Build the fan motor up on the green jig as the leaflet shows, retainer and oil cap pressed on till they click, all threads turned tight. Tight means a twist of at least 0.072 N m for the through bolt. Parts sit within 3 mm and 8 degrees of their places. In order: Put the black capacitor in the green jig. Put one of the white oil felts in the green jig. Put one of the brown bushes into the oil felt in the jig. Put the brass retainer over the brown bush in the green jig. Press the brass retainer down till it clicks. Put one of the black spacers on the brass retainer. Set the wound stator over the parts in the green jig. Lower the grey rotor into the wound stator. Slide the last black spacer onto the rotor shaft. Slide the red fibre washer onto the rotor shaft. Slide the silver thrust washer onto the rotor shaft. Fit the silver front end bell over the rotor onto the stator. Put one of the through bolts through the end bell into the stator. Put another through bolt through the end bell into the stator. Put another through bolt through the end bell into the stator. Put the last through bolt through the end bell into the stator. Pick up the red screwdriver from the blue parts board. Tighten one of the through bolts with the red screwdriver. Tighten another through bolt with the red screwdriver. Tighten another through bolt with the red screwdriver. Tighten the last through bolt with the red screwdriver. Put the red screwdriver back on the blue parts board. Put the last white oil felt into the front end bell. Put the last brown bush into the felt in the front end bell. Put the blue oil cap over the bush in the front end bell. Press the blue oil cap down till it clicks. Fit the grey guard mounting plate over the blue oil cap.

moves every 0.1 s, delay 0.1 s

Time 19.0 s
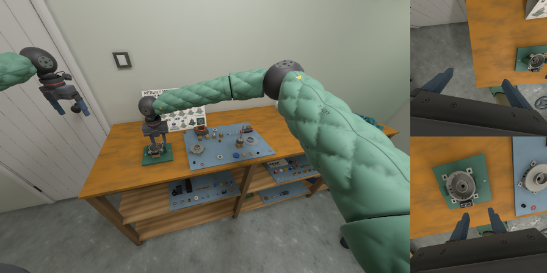C539 R445626384500600500597500525042e564538361 L351586390500600500600500493110e312546271

R562510503500500500500e547506497
R561510502e546505495
R559510502e545505493
R561511501e546508491
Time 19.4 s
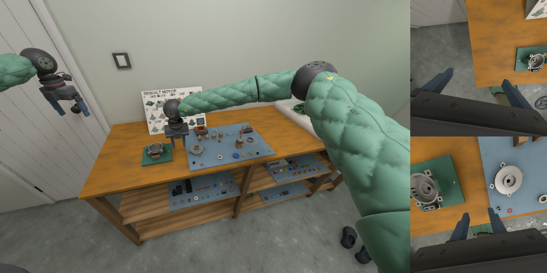C539 R469631385500600500597500525042e585538359 L350587390500600500600500493110e311547270

R561511502e545508489
R563511503e546509487
R562510502e545508485
R561511502e545508483
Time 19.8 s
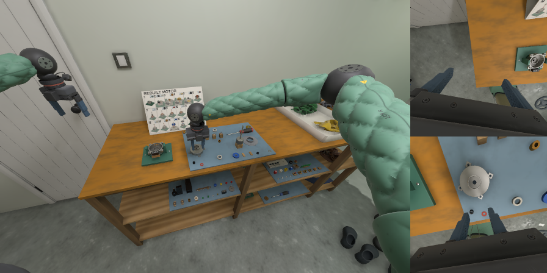C539 R494636387500600500597500525042e607539354 L350587390500600500600500493110e311547270

R558510502e540508483
R554509502e537508483
R541506501
R527504501
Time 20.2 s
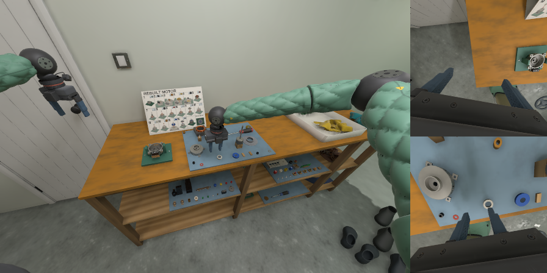C539 R516640388499600500597500525042e626541345 L350587390500600500600500493110e310547270

R513502500
hold
hold
hold
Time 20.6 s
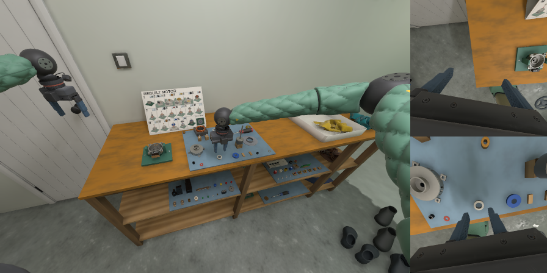C539 R521642388500600500597500525042e631542343 L349587390500600500600500493110e310547270

R502505498
R502513498
R501523499
R500527500
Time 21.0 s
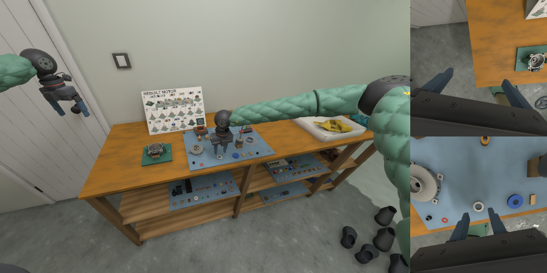C539 R521645388500600500597500525042e631544343 L350587390500600500600500493110e310547271

R501524499e491516507
R501515499e493508505
R501506499e494506504
hold
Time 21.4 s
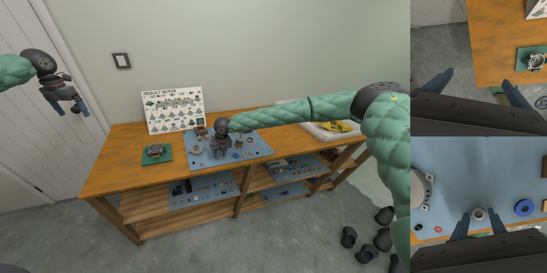C539 R521654388500600500597500525042e629548344 L350587390500600500600500493110e310546270

hold
hold
R501499499500500500479
hold
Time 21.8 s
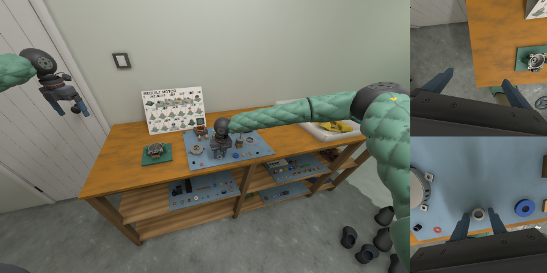C539 R521654388500600500597500525042e629549345 L350586390500600500600500493110e310547270

hold
hold
R501497498
R501490498
R498482499
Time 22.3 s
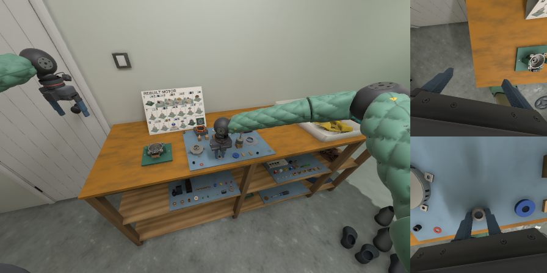C539 R521654388500600500597500525029e629549344 L350587390500600500600500493110e310547270

R483475501499500500500
R465473502
R449477503498500499500e451494524
R442483504498500499500e445496525
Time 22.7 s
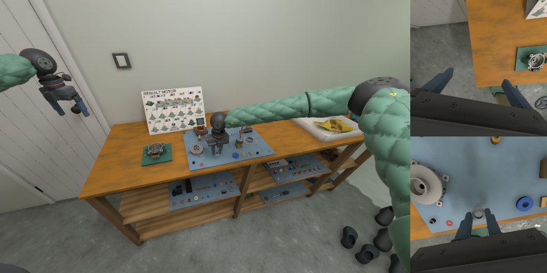C539 R514646389500600499597500525029e624545347 L349586390500600500600500493110e310547271

R439487504498500499500e442501524
R440488504498500500500e440507522
R439488504497500500500e440506519
R440487504
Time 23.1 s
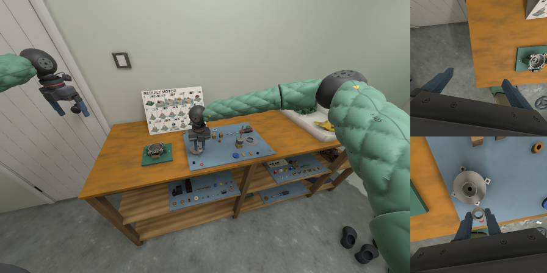C539 R490640391502600495597499525029e603543356 L350587390500600500600500493110e311547270

R440488503498500500500
R439487503498500500500
R440488504498500500500e434509509
R439487504498500500500e432508506
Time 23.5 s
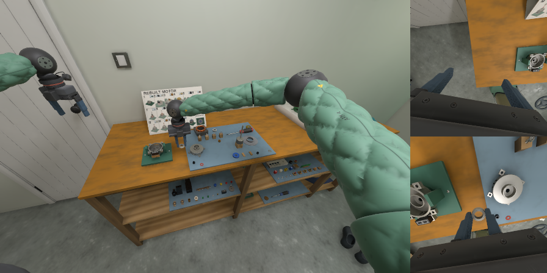C539 R464636393502600491597500525029e580545361 L350586390500600500600500493110e311546270

R440489504498500500500e432511503
R443492503498500500500e434514500
R452506502499500500500
R464521501499500500500
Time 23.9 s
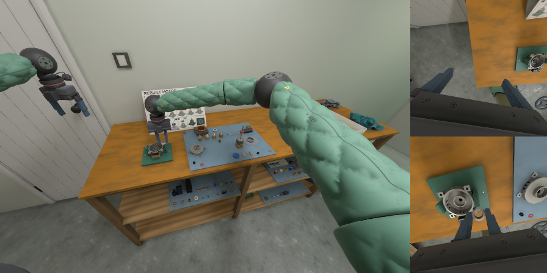C539 R439632395503599488597500525029e555547362 L350587390500600500600500493110e311546270

R481527501
R495521500
R502511500
hold
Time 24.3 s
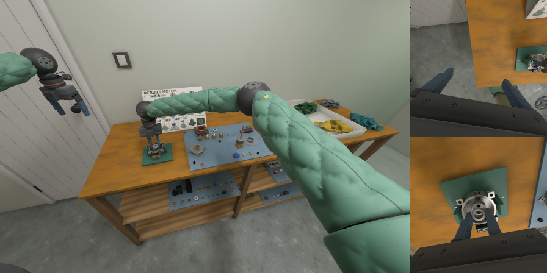C539 R429641395504599486597500525029e545554361 L351587390500600500600500493110e312546270

hold
hold
hold
hold
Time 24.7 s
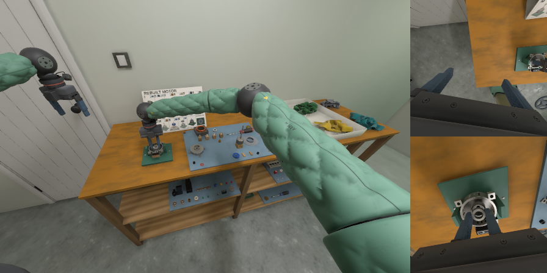C539 R429642396503599487597500525029e544555362 L351586390500600500600500493110e311546270

R501500499
R502502499
R502503499
R501503499
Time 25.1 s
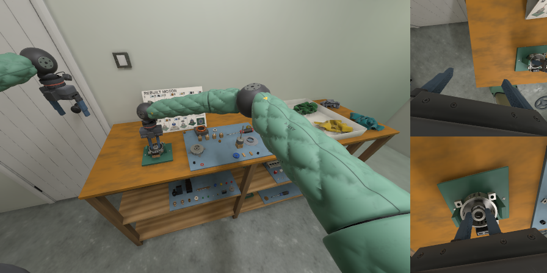C539 R429643396503599487597500525029e544555362 L351586390500600500600500493110e311546270

R500501500
R500500500
R501500501
R501499501501500500500
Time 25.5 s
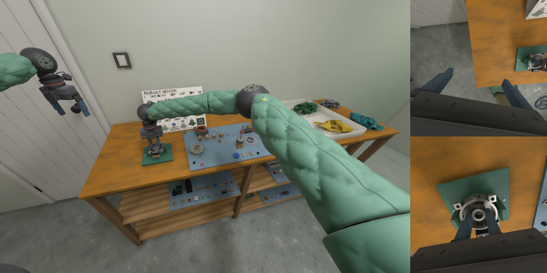C539 R429644396503599487597500525029e544556362 L351586390500600500600500493110e311546270

R501499500505500501500
R501499499509500502500
R501499499510500503500
R501498498508500503500
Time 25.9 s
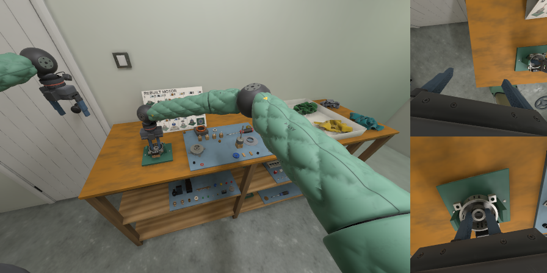C539 R429645396502600493597500525029e545554362 L351586390500600500600500493110e311546271

R501498498
hold
hold
hold
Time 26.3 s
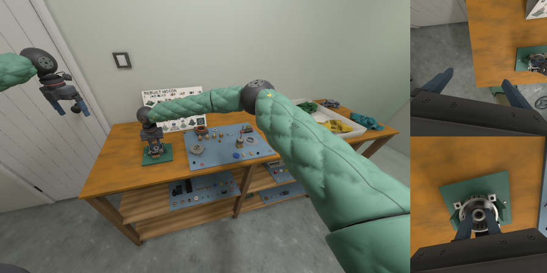C539 R429645396500600499597500525029e547552362 L351587390500600500600500493110e311546270

hold
R500498498501500500500
hold
hold
hold
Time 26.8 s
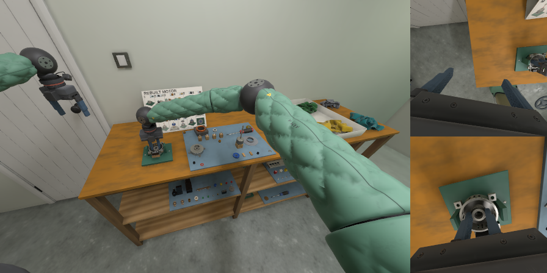C539 R429645396500600500597500525029e547552362 L351586390500600500600500493110e311546270

R501498499500500500510
R501498499500500500507
hold
hold
hold
